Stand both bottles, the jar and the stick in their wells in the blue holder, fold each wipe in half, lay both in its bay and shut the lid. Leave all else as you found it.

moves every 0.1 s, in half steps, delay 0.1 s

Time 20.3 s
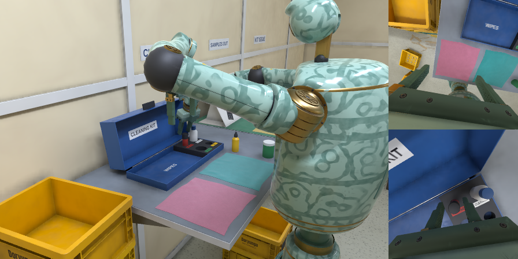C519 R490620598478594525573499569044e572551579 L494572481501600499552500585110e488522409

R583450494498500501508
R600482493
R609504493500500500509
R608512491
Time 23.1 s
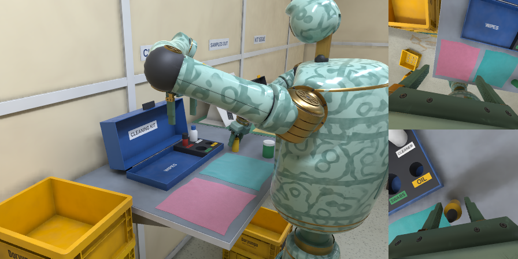C519 R551637596477594525573500569037e626552599 L494572481501600499552500585110e488522409

R500500500500500500490
R500500500500500500490
R500500500500500500490
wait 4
R494474501e498480501
R484448503e496474500
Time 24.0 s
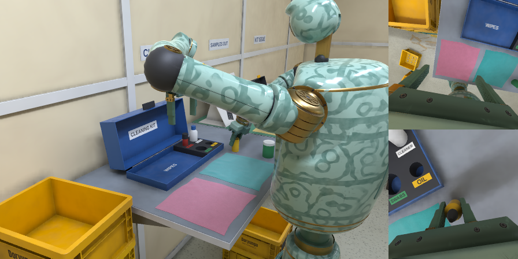C519 R551637596477594524573500569033e625552599 L494572481501600499552500585110e488522409

R462440508e480476500
R442448513e458478499
R424464516e439484496
R415478520e422490491
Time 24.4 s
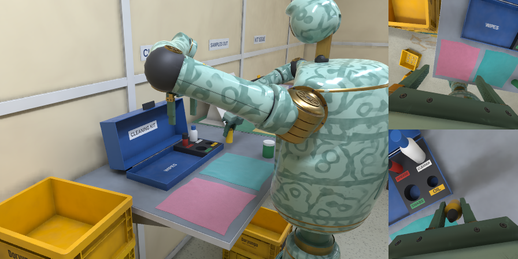C519 R541625598477594524572500569033e621547598 L494572481501600499552500585110e488522409

R414494519
R418502517
R438514514
R460522509
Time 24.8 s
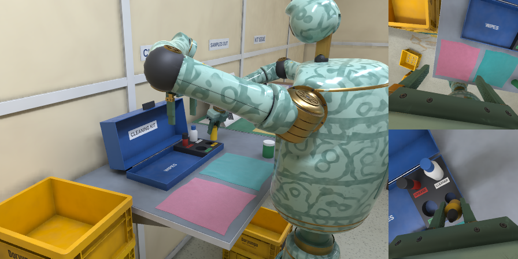C519 R523625602477594524573500569033e604546596 L494572481501600499552500585110e488522409

R482516504
hold
hold
hold
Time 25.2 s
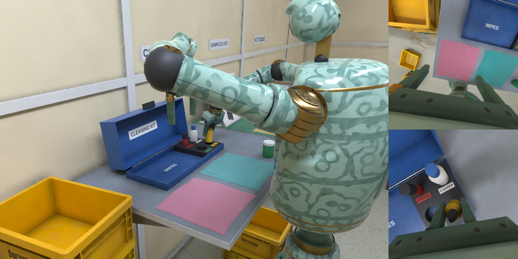C519 R519627603477594524573500569033e599549594 L494572481501600499552500585110e488522409

hold
R503506501
R502510504
R501514502
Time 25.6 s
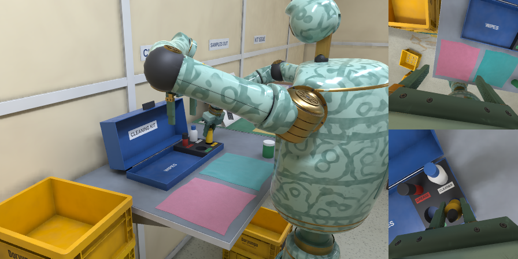C519 R519629603477594524573500569033e599549594 L494572481501600499552500585110e488522409

R500518500
R501526497
R501530497
R502524499
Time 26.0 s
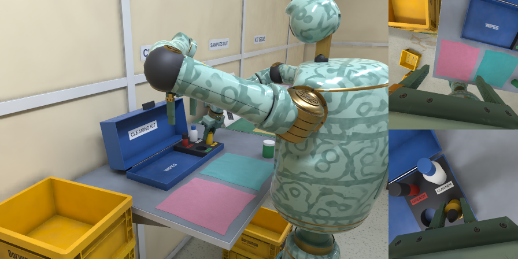C519 R519633603477594524572500569033e598552594 L494572481501600499552500585110e488522409

R502514499
R500504500
hold
R502500499
hold
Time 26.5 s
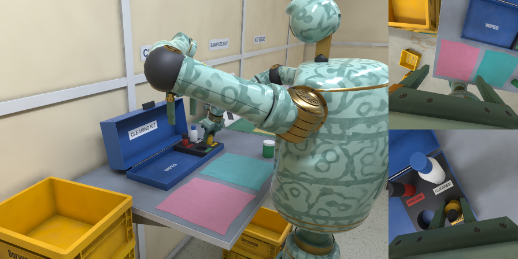C519 R519636604477594524573500569033e597554594 L494572481501600499552500585110e488522409

hold
hold
hold
R502502499
hold
hold
R500498500
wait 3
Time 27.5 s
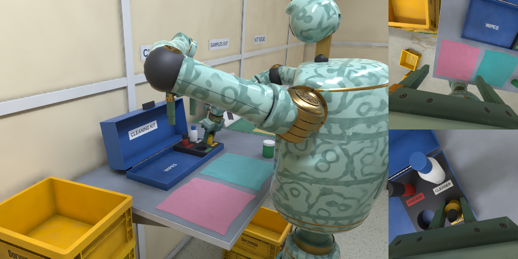C519 R519636604477594524573500569033e597554594 L494572481501600499552500585110e488522409

R502500499500500500518
hold
R502498499
R505478498
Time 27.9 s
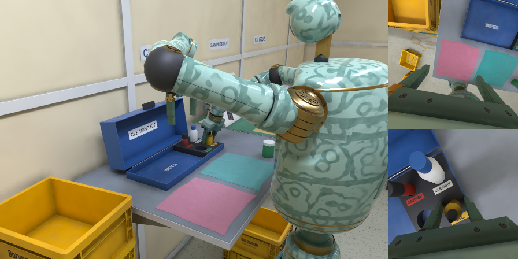C519 R519636604477594524573500569051e597554594 L494572481501600499552500585110e488522409

R511450495
R532436488497504499500
R560436478493508494510
R581452470490510491500
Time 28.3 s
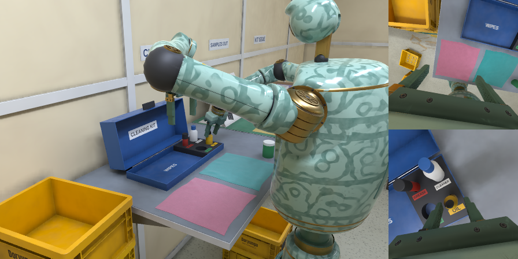C519 R526624601479595523574501567051e605546596 L494572481501600499552500585110e488522409

R593472467489510490522
R598484465487512490500
R599490462487512490511
R599492462486512489500
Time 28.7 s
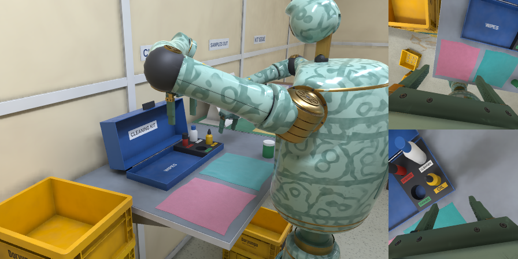C519 R544620594485597517579502561083e618544598 L494572481501600499552500585110e488522409

R599492462486512489511
R601494462486512489500
R602492463489512490500
R600492464489512490500
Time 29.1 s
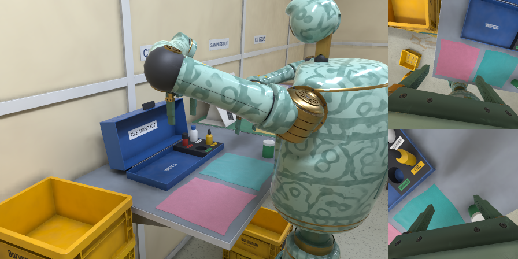C519 R568618586494599508585501553095e640545597 L494572481501600499552500585110e488522409

R599492462486512489500
R587492465489508490500
R571494473493504494500
R545498482
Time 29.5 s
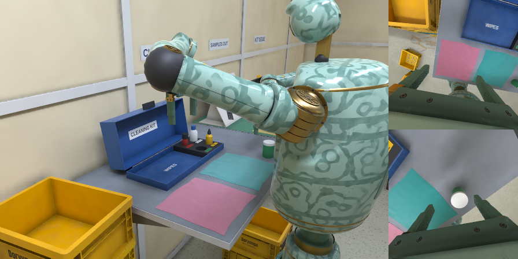C519 R585617579499600502588500548095e654549593 L494572481501600499552500585110e488522409

R519498494499502498500
hold
hold
R500530500499500498500
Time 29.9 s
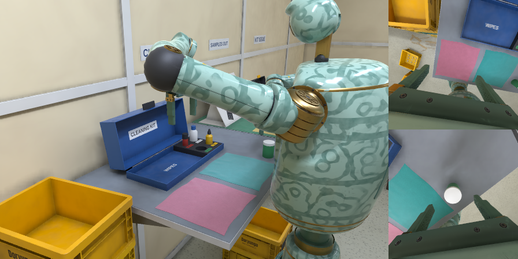C519 R589616578500600501588500547095e660551590 L494572481501600499552500585110e488522409

R500562500499500498486
R498578501
R498580501501500502487
R499564498
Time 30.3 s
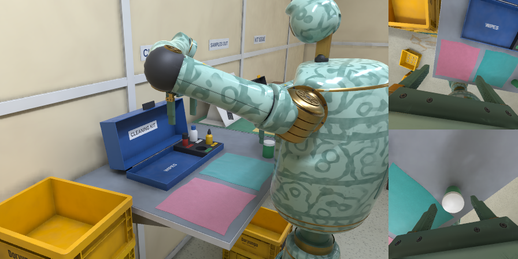C519 R589632578501600501588499547070e655552593 L494572481501600499552500585110e488522409

R499542498
R500520500
R502506499
hold
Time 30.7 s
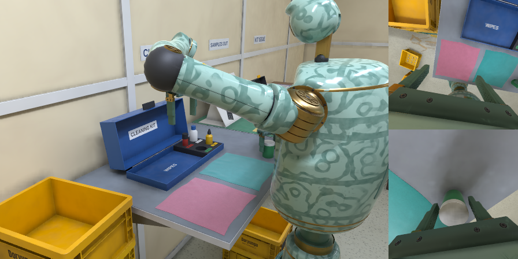C519 R588638578500600501588499548070e652553593 L494572481501600499552500585110e488522409

R502498499500500500460
R500498500500500500460
R500500500500500500460
R500500500500500500490
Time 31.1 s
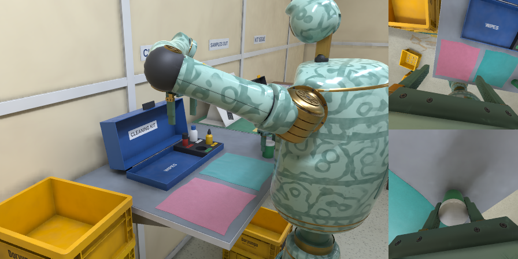C519 R589638578500600501588499548051e652553593 L494572481501600499552500585110e488522409

R500500500500500500490
R500500500500500500490
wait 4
R478478501
R456458504
R428460506
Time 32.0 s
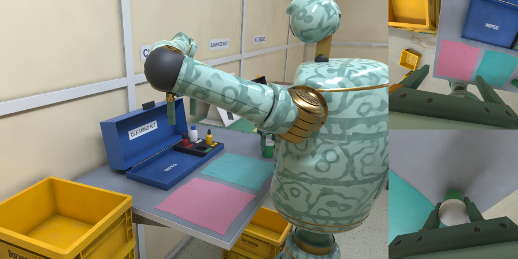C519 R587636578500600501588500547051e651552594 L494572481501600499552500585110e488522409

R407472508
R399482510
R397488511
R397488509
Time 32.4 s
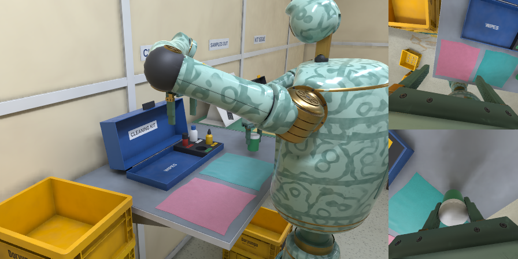C519 R568630580501600501588499547051e633549598 L494572481501600499552500585110e488522409

R397486509
R397488511
R397490511
R397488511
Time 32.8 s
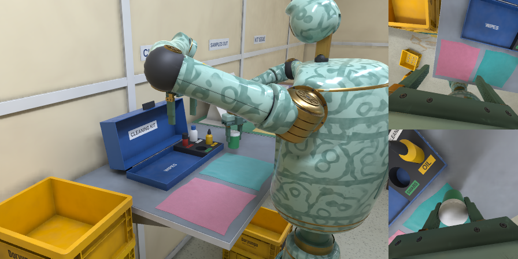C519 R546627582501600500588499547051e611548597 L494572481501600499552500585110e488522409

R397488511
R397492511
R402500511
R423512508
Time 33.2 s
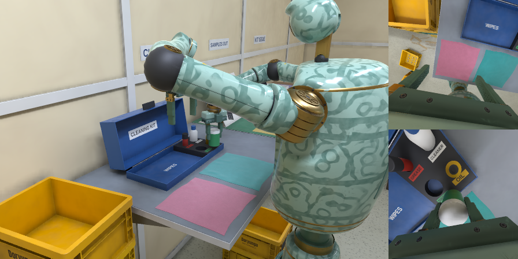C519 R523625584501600500588499547051e591548591 L494572481501600499552500585110e488522409

R449522508
R475516507
hold
hold
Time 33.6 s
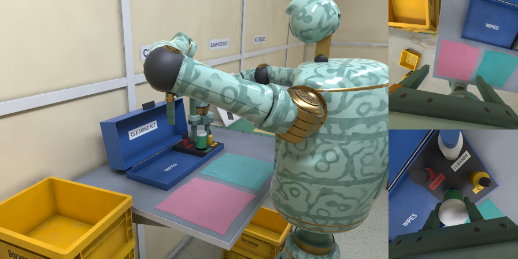C519 R510628585500600500588500547051e579552584 L494572481501600499552500585110e488522409

hold
hold
hold
hold
R501498502
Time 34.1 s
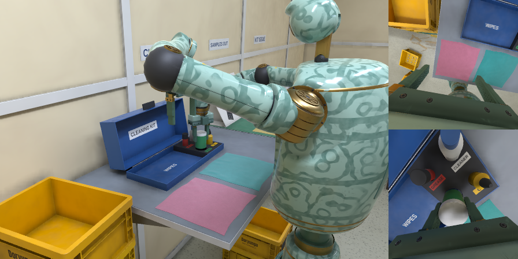C519 R510628585500600500588500548051e579552584 L494572481501600499552500585110e488522409

hold
hold
hold
R503502497
R505506496
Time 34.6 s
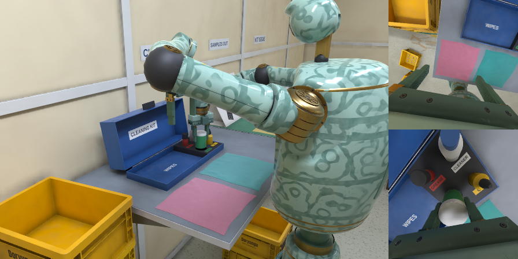C519 R510628586500600500588500547051e579552584 L494572481501600499552500585110e488522409

R504510498
R502516499
R500526500
R500532500
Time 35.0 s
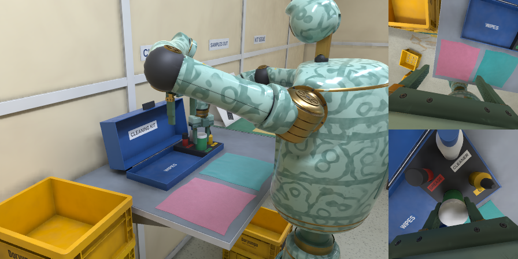C519 R511632585500600500588500548051e579554584 L494572481501600499552500585110e488522409

R500524500
R502514499
R502506499
hold
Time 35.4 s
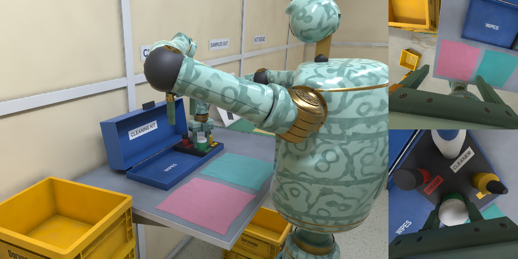C519 R511637585500600500588500547051e579557583 L494572481501600499552500585110e488522409

hold
hold
hold
R501498497
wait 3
R500498500500500500517 L516520512500494500500
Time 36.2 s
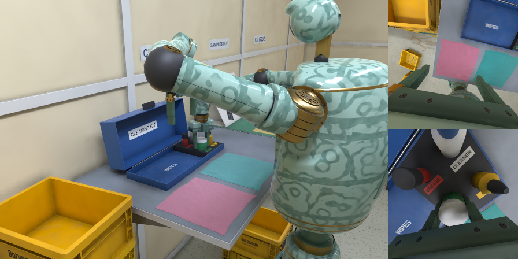C519 R511636585500600500588500547051e579557583 L494572481501600499552500585110e488522409

R499496498 L529540526500488500500
R502478499500502500500 L535548530500478500500
R502456499500508500500 L534546531500468500500
R507442497500516500500 L535544528502464499500
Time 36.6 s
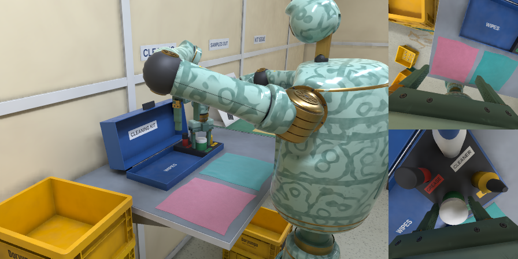C519 R511635585500600501588500547068e579556584 L498580485501600499544501590110e486525415

R515438495500524500500 L535544528502462499489
R529444491500528500500 L535546528500462500500
R541456488500530500496 L535546528501464502480
R552474483499530498500 L534546531503464501500
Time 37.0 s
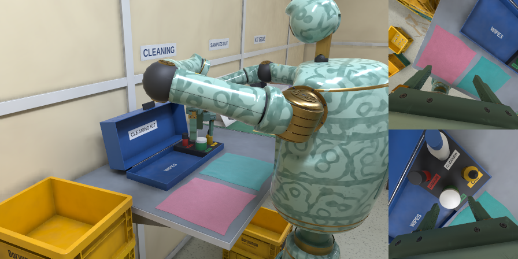C519 R514622584500600501595500532068e584548587 L506590492501600499517501599099e485531423

R559490480499528498497 L533544529502464499491
R561504479498528501500 L533544529502462499500
R562512481498528501497 L535546528500462500490
R564514480499528498500 L535546528500464500500
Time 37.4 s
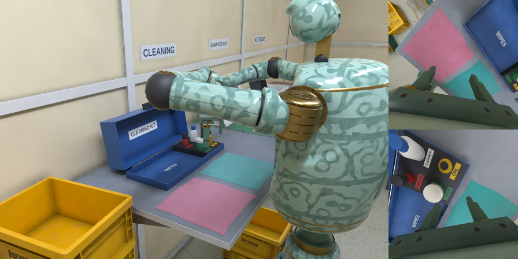C519 R526619580499600501599500510061e595546593 L513600499501600500489500599081e485539433

R561516479499530498497 L533546529502464499491
R561516479499530498500 L533546529503462501500
R561516479499528498496 L535544528501462502491
R561516479499528498500 L535544528500464500500
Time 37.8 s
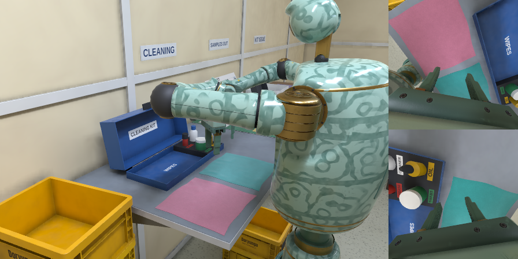C519 R539623576500600501599500488055e606548596 L520610505500600500461500592062e486547442

R561516479498528501500 L533544529502464499497
R559514480498528501500 L532546527502464499500
R559514480499528498500 L534546527500464500500e522550534
R561516479499528498500 L533546529501462502500
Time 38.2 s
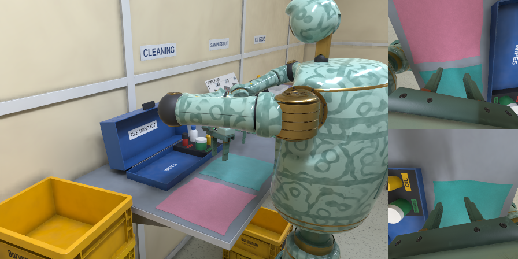C519 R552626572499600500594501467051e616550598 L527620512501600500437501578050e490556451

R557514481500528500500 L533544529503464501500
R548512485500524500500 L528538525502470499500
R536508488499516498500 L522528519500476500500
R519504494499508498500 L511516510501486502500
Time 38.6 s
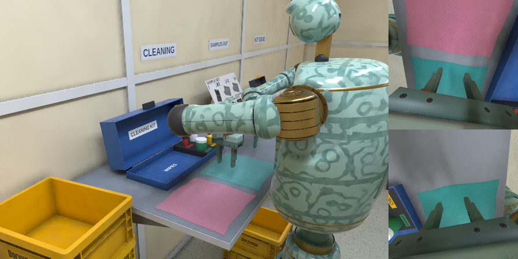C519 R564629568500600500586500448051e626553598 L534630518500600500419501559050e495565458

hold
R501500497500500500500
hold
L502498499
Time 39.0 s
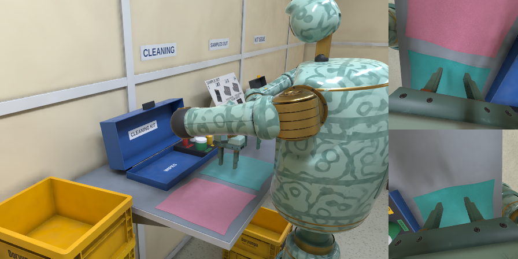C519 R567630567500600500584500445051e628553598 L536632519500600500415500553050e497567459

R501502502 L502502499
R502520505 L500520500
R504542509 L499540503
R504554509 L499550503
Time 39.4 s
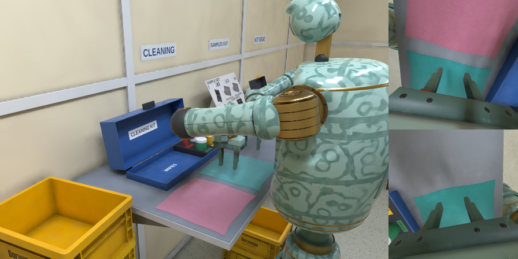C519 R567632568500600500584500445051e628554598 L536634519500600500416500553050e497568459

R503556507 L499550503
R502546504 L499542503
R500532500 L501528502
R502516499 L500514500
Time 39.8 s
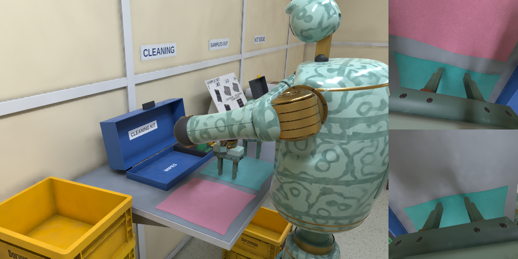C519 R567644570500600500584500445051e626558598 L535644520500600500416500554050e499574460

hold
R502502499500500500497
R502502499500500500496
hold
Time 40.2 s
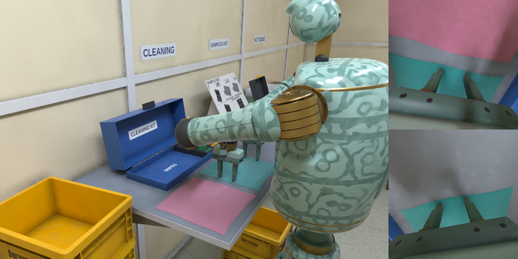C519 R567646570500600500584500446048e626559598 L535646520500600500416500554050e500575459

hold
R500502500500500500503 L500500500
L500502500
L502504499
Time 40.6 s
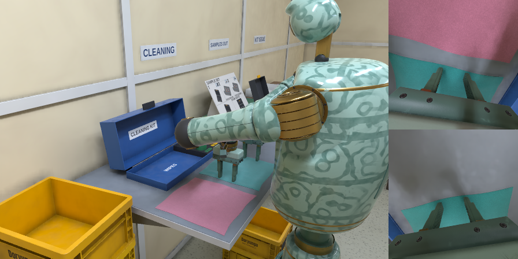C519 R567646570500600500584500446050e626559598 L535647520500600500416500554050e500575459

hold
L502504499
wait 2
R502500499500500500490 L500504500500500500490
R501502497500500500490 L502504499500500500490
R499502498500500500490 L503502501502498499490
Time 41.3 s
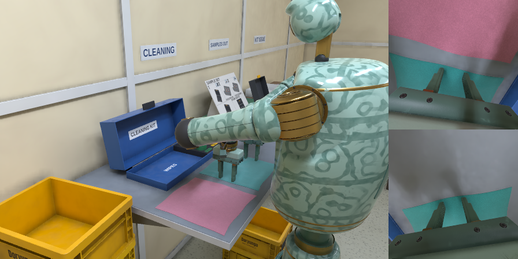C519 R567646569500600501584500446040e626559598 L536647520500600499416500554040e500575460

R498502496499500498490 L502502504502498499490
R498502496500500500490 L500502504501500502490
R498502496498500501490 L502504504501500502490
R498502496498500501490 L501504502500500500490
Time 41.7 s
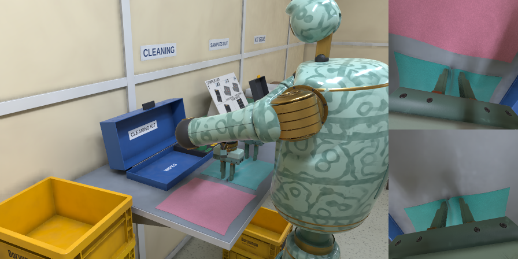C519 R567646569500600501584500445021e625559598 L536647520500600500415500553020e500575460

R498502496500500500490 L502502504500500500490
R498502496500500500491 L502502504500500500492
R499502498500500500494 L501502502502500499495
R501502497500500500495
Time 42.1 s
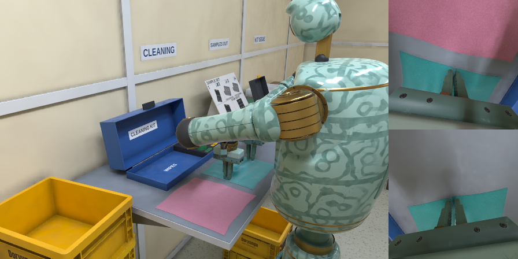C519 R567645569500600501584501445003e625560598 L536647521500600499415500553003e500575460

hold
hold
hold
R500466500501498502500 L498468501502500505500
R497430503502498505500 L496430500504500509500
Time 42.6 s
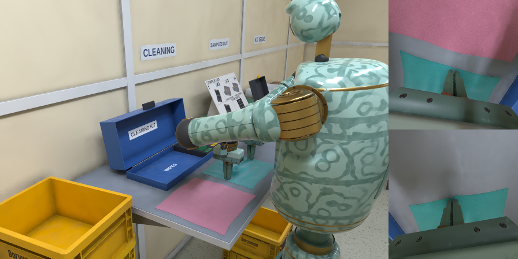C519 R567645569500600501584501445002e625560598 L536646521500600500415500553003e500576460

R492406508504498509500 L494406501506500508500
R489396509507498510500 L492398501506498508500
R479396516507498510500 L480398509507498510500
R463406525507498510500 L464406518505498511500
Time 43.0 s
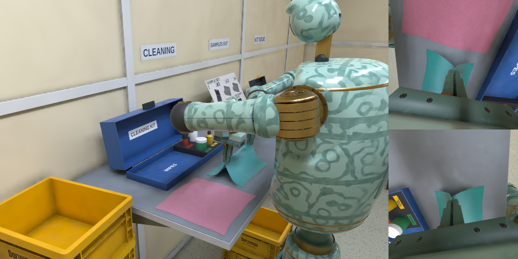C519 R565624571492600505584509447002e632553598 L534625521493600505415491552003e497563460

R442428537507500510500 L444428532505498511500e496452502
R423454548507500510500 L427454543507498510500
R415482551506498508500 L418484547507500510500
R426506546506498508500 L427506543504500509500
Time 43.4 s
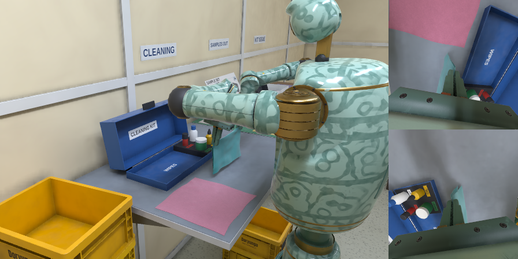C519 R549611581484598509584518448002e625547598 L518612530484598510416481550003e495551460

R480536513 L480536513
R535556480 L535558480
R563562463 L560564462
R564558461 L564560461
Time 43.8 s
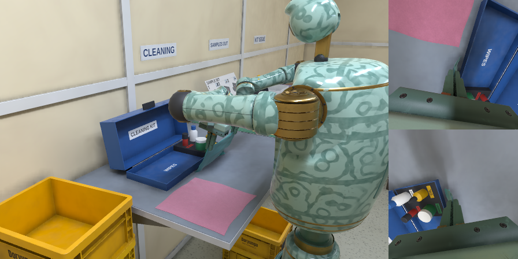C519 R550620580482598511583521449002e625550599 L519621530482598510416479550003e496555461

R561558460 L560560462
R560558462e529518496 L560558462
R562556462e529516496 L563556463e513530510
R562552462 L563556463e515524515
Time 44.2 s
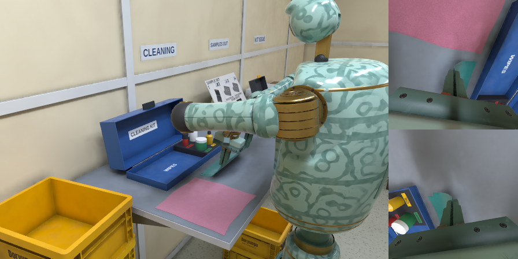C519 R563633572482598511583521449002e633555598 L533634522482598511416479550003e497563461

R558548463 L561552464e517516519
R552544468 L552544468e516514517
R530526480 L529524481e510508509
L510508493
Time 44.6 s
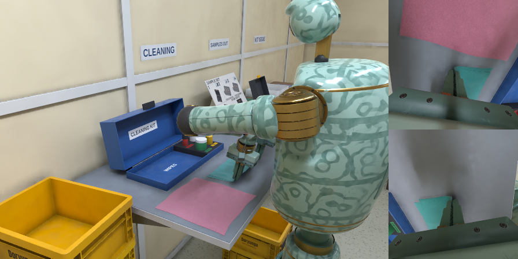C519 R575643565482598511583521449002e638559597 L544644515482598511416479550003e501568465

R502500499
L499500498
hold
hold
hold
